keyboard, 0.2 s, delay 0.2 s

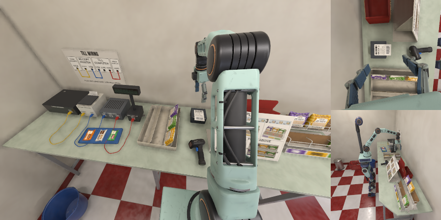R 227 433 585, 17 98 1, 12 -1 -99, 109. Base. Camera 726, 0 70 72, 100 0 0

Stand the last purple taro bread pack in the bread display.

> a48 f27 w22 e4 l1
